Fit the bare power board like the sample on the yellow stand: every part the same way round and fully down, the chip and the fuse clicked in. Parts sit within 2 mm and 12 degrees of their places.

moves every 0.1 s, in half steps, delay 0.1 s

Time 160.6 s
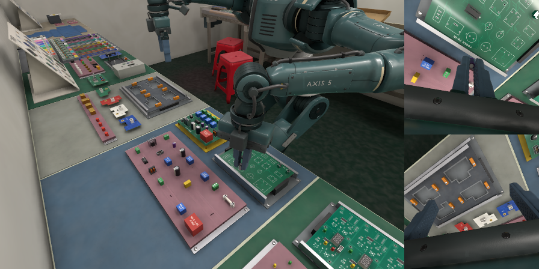C539 R462564448500600501530501404110e475523520 L524598343500600497577498436009e601535343

L547510512502536499500
L525516506502520499500
L510522503
L503524500
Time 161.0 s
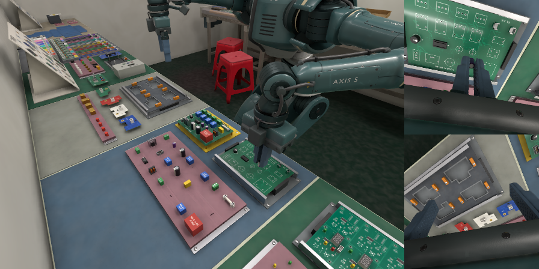C539 R462564448500600501530501404110e475523520 L533601346500600499560499420009e607534345

L499518498
L499510498
hold
hold
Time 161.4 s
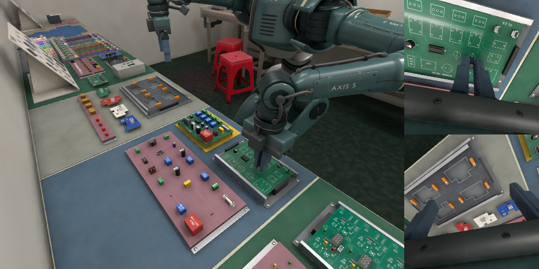C539 R462564448500600501530501404110e475523520 L533604346500600499560499420009e607534345

hold
L501500502498502501500
L502500503
L502502503
L500506500
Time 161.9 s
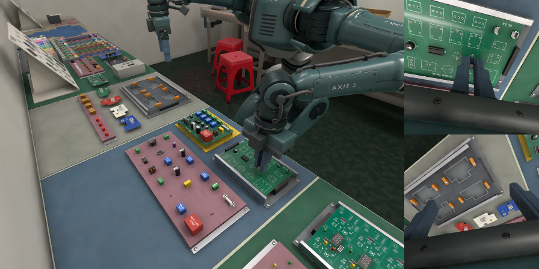C539 R462564448500600501530501404110e475523520 L533604346499600498559499419009e607534345

L500508500
L500508500
hold
hold
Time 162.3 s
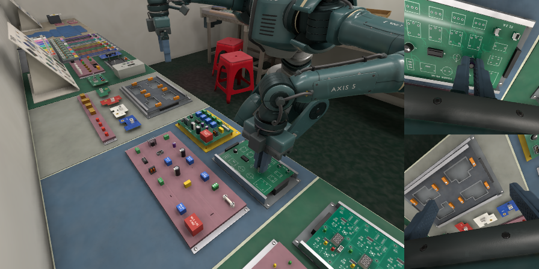C539 R462564448500600501530501404110e475523520 L533605346499600498559499419009e607534345

hold
L500500500500500500510
L500500500500500500508
hold
hold
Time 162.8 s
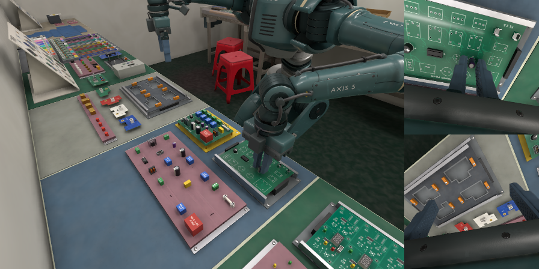C539 R462564448500600501530501404110e475523520 L533606346499600498559499420017e607534345

L500494500
L500484500
L498478501
L496478501500502500500
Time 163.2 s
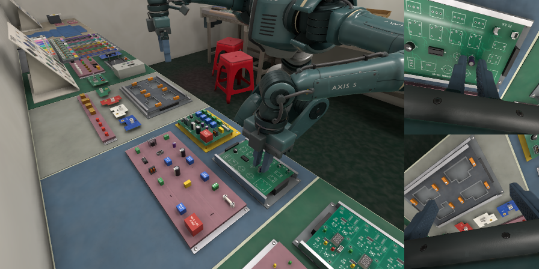C539 R462564448500600501530501404110e475523520 L533603346499600498559499420017e607534345

L480482503500512500500
L456488508500524500500
L430494513500538497500
L408498517500552497500
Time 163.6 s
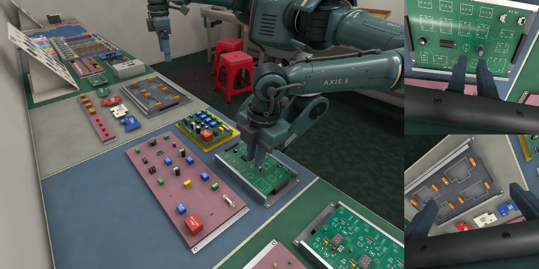C539 R463564448500600501530501404110e475523520 L524600347500600498545499411017e599535343

L394500519500560500500e394506489
L391500522500562500500
L390498520500562500500
L388500521499562498500
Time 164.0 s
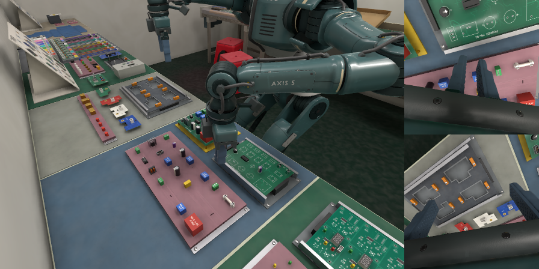C539 R462564448500600501530501404110e475523520 L501600351500600499501499400017e575537342

L390500520498562501500
L388500521498564501500
L390502520499562498500e391502545
L388506521499562498500e389500556
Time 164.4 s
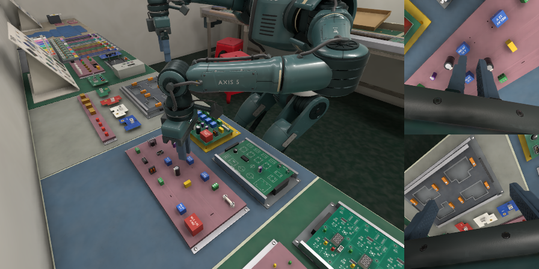C539 R463564448500600501530501404110e475523520 L478600356501600499457499410017e552538349

L392512519500562500500e394502565
L400518517500558500500
L420520513498546501500
L446524508498530501500
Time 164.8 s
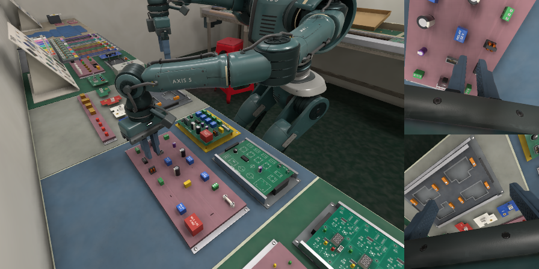C539 R462564448500600501530501404110e475523520 L457604359502600499424501434017e531540364

L471520502498516501500
L489510498498506501500
hold
hold
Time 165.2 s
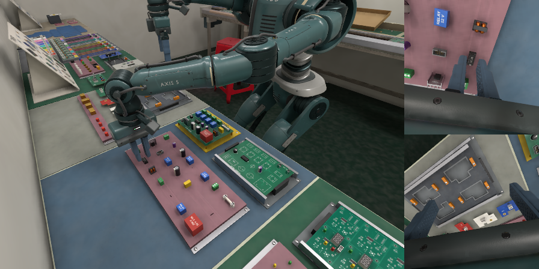C539 R462564448500600501530501404110e475523520 L453606360501600498420500440017e526541368

L500500500500500500500
hold
hold
L500506500
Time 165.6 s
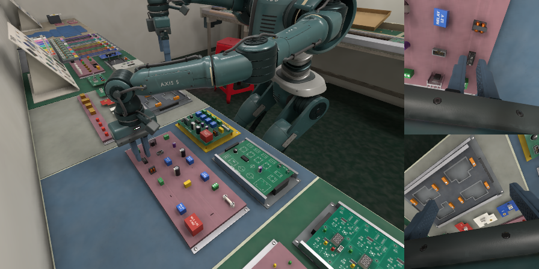C539 R462564448500600501530501404110e475523520 L453606360501600498420500440017e526541368

L501512502503502500500
L501512502
L500508500
L500506500
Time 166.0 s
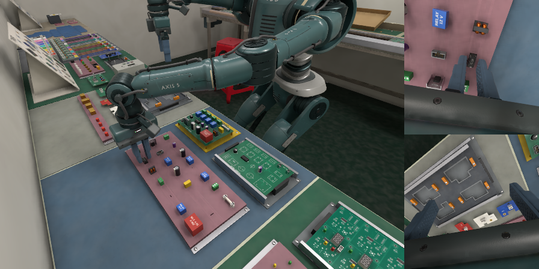C539 R462564448500600501530501404110e475523520 L453608360501600499419501441017e526543368

hold
L500502500
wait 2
L500500500500500500483
hold
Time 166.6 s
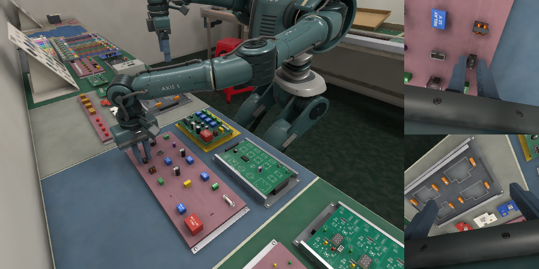C539 R462564448500600501530501404110e475523520 L453609360501600499419501441017e526543368

hold
hold
hold
hold
L500494500
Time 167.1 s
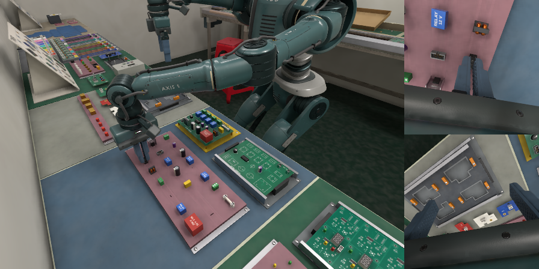C539 R462564448500600501530501404110e475523520 L453609360501600499419501441006e526543368

L500482500
L504472499500494500500
L514468499500482500500
L529468498500462500500
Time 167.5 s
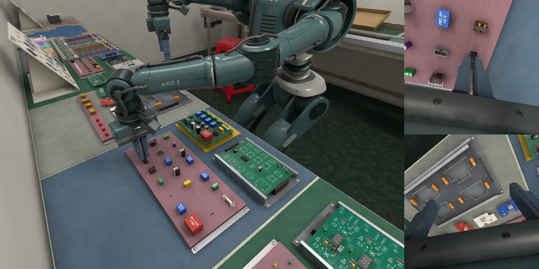C539 R462564448500600501530501404110e475523520 L454604360501600499423500437006e528541366

L548472497500440500500
L565480496500422500500e562484443
L572488496502408499500
L576494498502404499500
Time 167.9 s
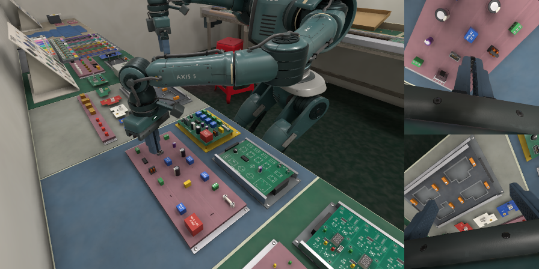C539 R463564448500600501530501404110e475523520 L466599359501600499466499406006e541538355

L579498495502402499500
L579500495500400500500
L578502497502400499500e570492467
L575500496502402499500
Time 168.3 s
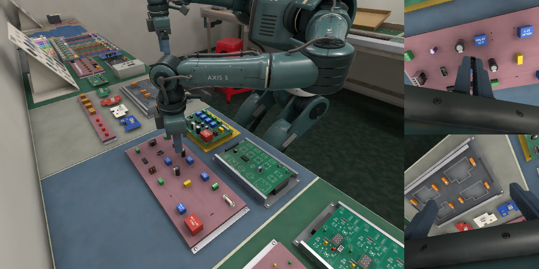C539 R462564448500600501530501404110e475523520 L483599359501600499536499407006e557537347

L576500495502400499500
L578500497500400500500
L578502497500402500500
L576500495500402500500
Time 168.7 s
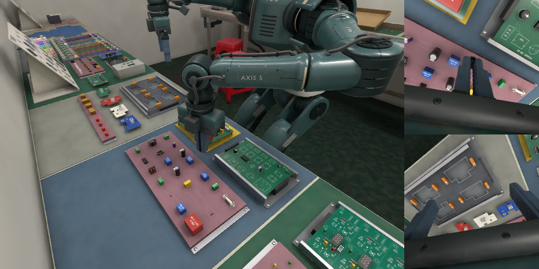C539 R462564448500600501530501404110e475523520 L500599358500600500589499454006e573537342

L576500495500402500500
L576500495502402499500
L575500496502402499500
L568502497500412500500
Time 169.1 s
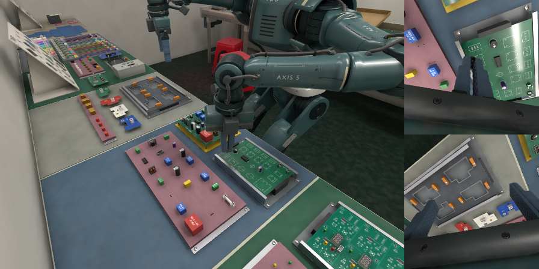C539 R462564448500600501530501404110e475523520 L516599357500600500597500524006e589537342

L558506497500428500500
L538510497500450500500
L519516498500474500500
L507520500500490500500
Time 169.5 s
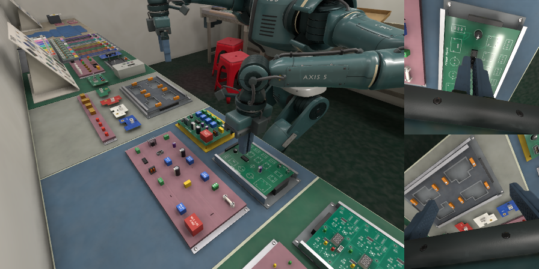C539 R462564448500600501530501404110e475523520 L525601357500600500581500559006e598536343

L500522500
L500518500
L500510500
hold
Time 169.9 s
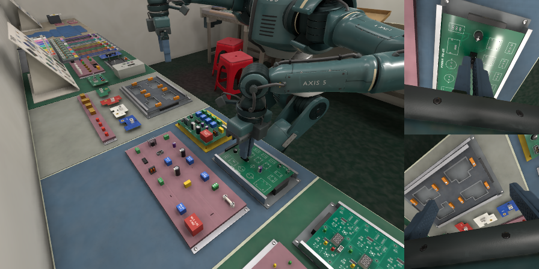C539 R462564448500600501530501404110e475523520 L525604357500600500580500560006e598537343

hold
L498502501502500499500
L498504501504500499500
L500506500
L502506499
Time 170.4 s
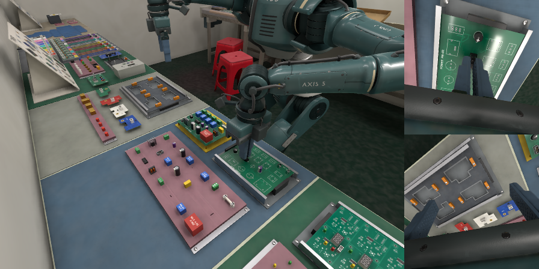C539 R462564448500600501530501404110e475523520 L525605357501600502580499560006e597537343

L502506499
L500506500
L500508500
hold
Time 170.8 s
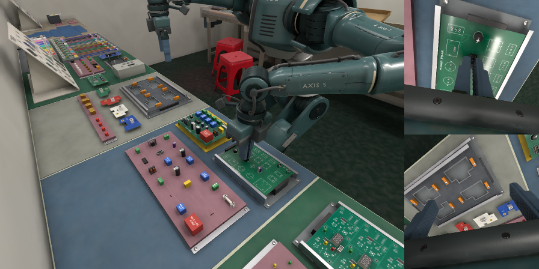C539 R463564448500600501530501404110e475523520 L525605357500600501580499560006e597537343

hold
L500502500
L500494500
L500494500497500500500
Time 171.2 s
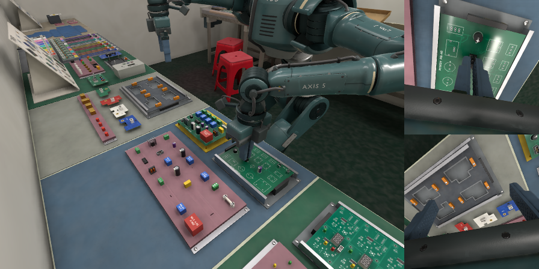C539 R462564448500600501530501404110e475523520 L525605357501600502580499560006e597537343

L500496500496500498500
L500502500
L500506500
L500506500
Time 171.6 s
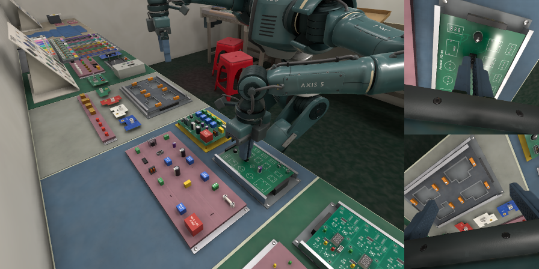C539 R462564448500600501530501404110e475523520 L525606357501600500580499560006e597537343

L500504500
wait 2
L500504500
L500506500
L500508500
L500510500
L500512500
L500514500
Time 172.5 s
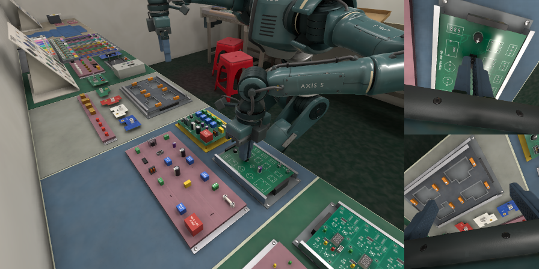C539 R463564448500600501530501404110e475523520 L525606357501600500580499560006e597537342

L500516500
L500516500
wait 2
L500518500
L500520500
hold
L500522500
L500524500
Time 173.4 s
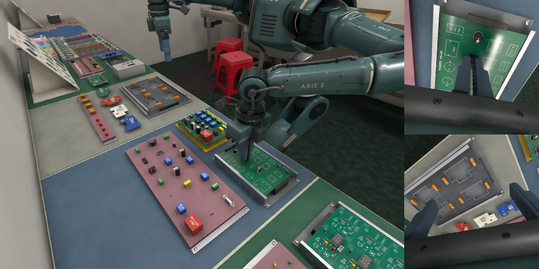C539 R463564448500600501530501404110e475523520 L525606357501600499580499560006e596537343

L500524500
L500526500
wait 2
L500518500
L500510500
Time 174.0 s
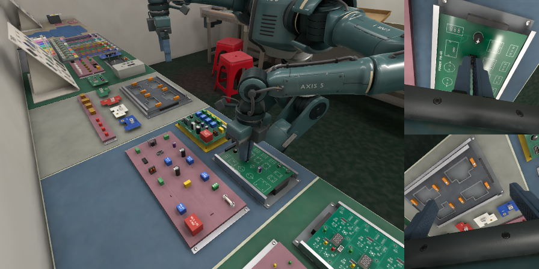C539 R463564448500600501530501404110e475523520 L525606357501600499580499560006e596537342

L500504500
L500498500
L500496500
L500494500
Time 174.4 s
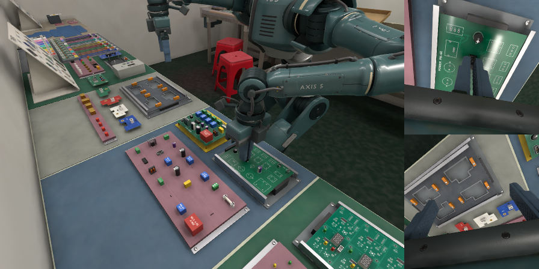C539 R462564448500600501529501404110e475523520 L525606357502600500580499560006e597537343

hold
hold
hold
L500502500
L500504500
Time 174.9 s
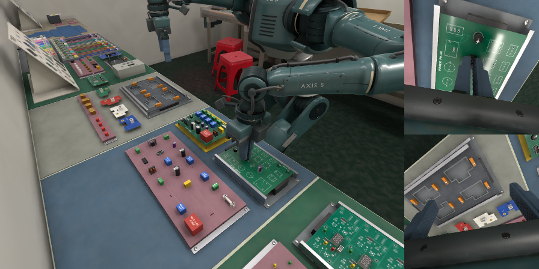C539 R462564448500600501530501404110e475523520 L525606357501600500580499560006e597537343

hold
hold
hold
L500500500500500500510
L500500500500500500509
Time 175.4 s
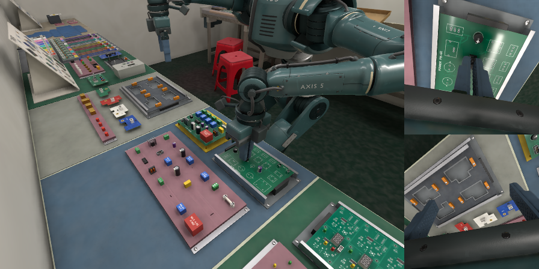C539 R462564448500600501530501404110e475523520 L525606357501600500580499560006e597537343

hold
hold
L500494500
L500484500
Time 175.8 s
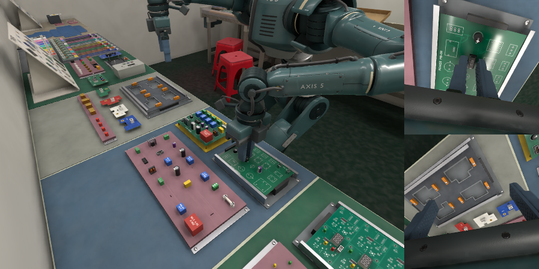C539 R462564448500600501530501404110e475523520 L525606357501600500580499560015e597537343

L498478494501500502500
L494476485505500504500
L482480466513500510500
L471484444522500516500
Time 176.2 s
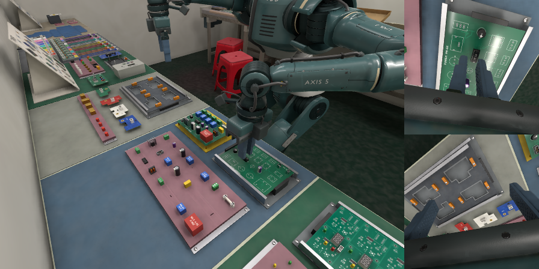C539 R462564448500600501530501404110e475523520 L523601354498600504580499560015e598536343

L463492425528500521500
L458498414532500526500
L457506413532500526500e476502495
L459512419531502524500e460504493
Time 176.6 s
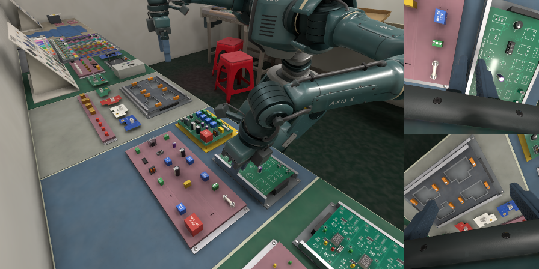C539 R463564448500600501530501404110e475523520 L515600336481595526580499560015e597536343

L465518431524502522500e454508495
L477520452514500515500
L488516474508500507500
L496508491
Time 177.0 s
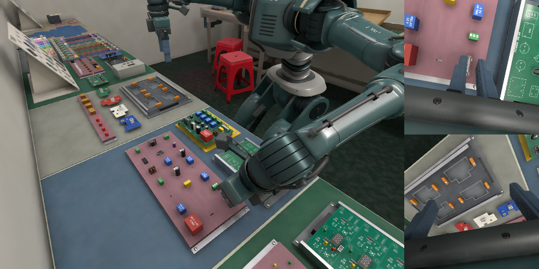C539 R462564448500600501530501404110e475523520 L510604326472588539581500559015e588538342

hold
hold
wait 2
L500510500503500500500
L501516502504500499500
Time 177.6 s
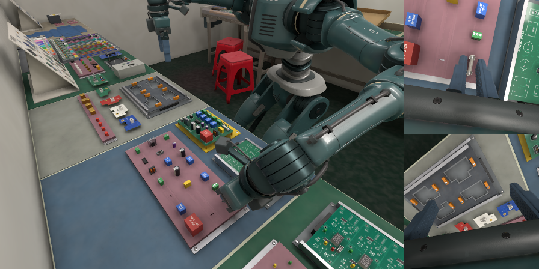C539 R462564448500600501530501404110e475523520 L510605325471588539581500559015e588539342

L503518500
L500512500
L500508500
L500506500
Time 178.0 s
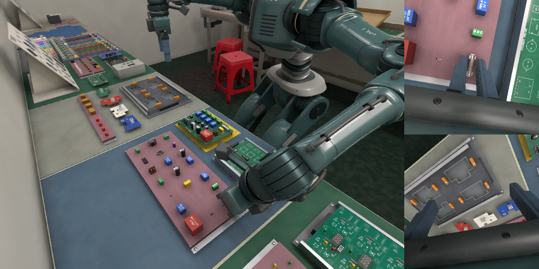C539 R462564448500600501530501404110e475523520 L510608325472587541580499559015e587539342

hold
hold
hold
L500500500500500500485
hold
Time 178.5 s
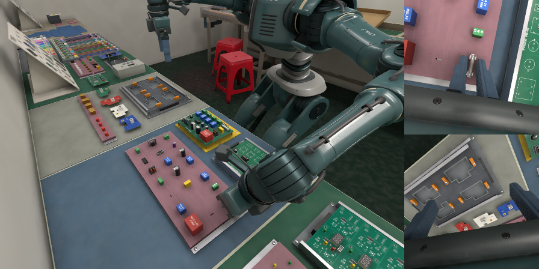C539 R462564448500600501530501404110e475523520 L510608325472587540580499559014e587540342

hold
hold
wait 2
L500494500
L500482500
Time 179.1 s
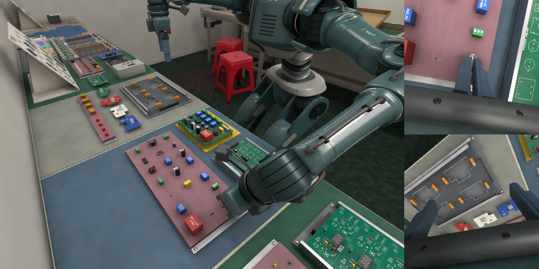C539 R462564448500600501530501404110e475523520 L510608325472587540580499559005e587539342

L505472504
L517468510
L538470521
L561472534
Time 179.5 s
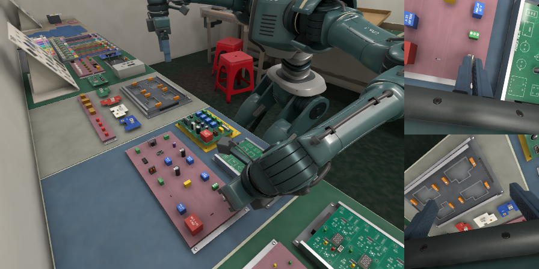C539 R462564448500600501530501404110e475523520 L512603327472587540580499559005e593537342

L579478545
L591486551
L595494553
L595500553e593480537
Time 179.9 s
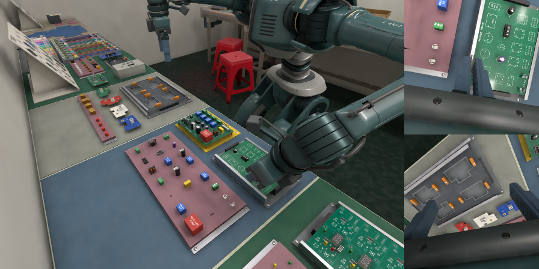C539 R462564448500600501530501404110e475523520 L529598337471587540580499560006e614533347

L589502548e587484542
L569504538e565488536
L548510527e542490526
L525516514e520494513
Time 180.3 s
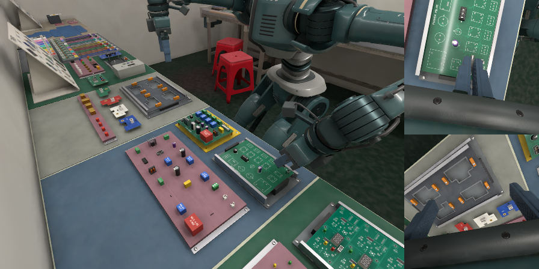C539 R462564448500600501530501404110e475523520 L546599347471587540580499560005e628530355

L509522506e504502502
L500524500
L499518498
hold
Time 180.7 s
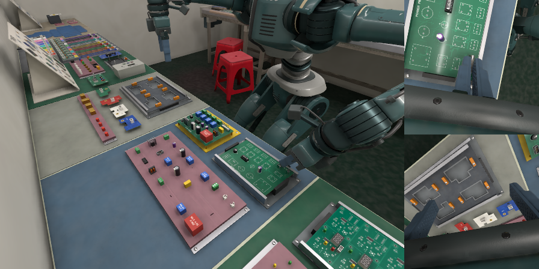C539 R462564448500600501530501404110e475523520 L548603348471587541581499559005e628530355

L500502500
hold
hold
L500500500498500501500
L499500498
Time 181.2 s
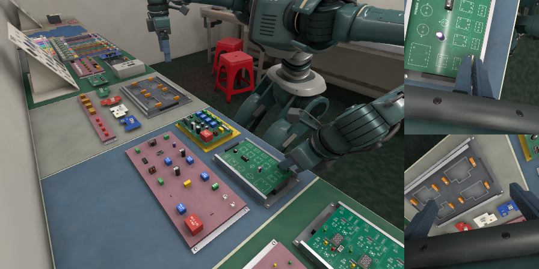C539 R462564448500600501530501404110e475523520 L548604348471587540580499559005e628530355

L499504498
L499506498
L500506500
L500504500
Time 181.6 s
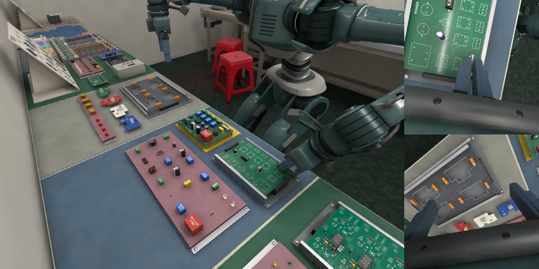C539 R462564448500600501530501404110e475523520 L548604347471587540580500559005e628530355

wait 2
L500500500
L500498500
L500496500
hold
L500502500
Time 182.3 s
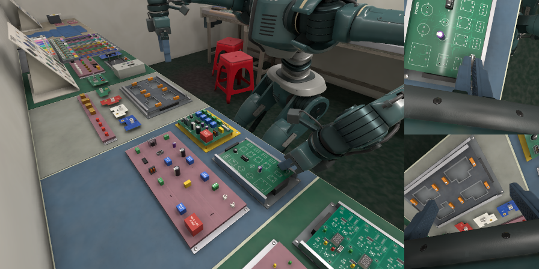C539 R462564448500600501530501404110e475523520 L548604347471587540580500559005e628530355

L500506500
L500506500
L500506500
hold
hold
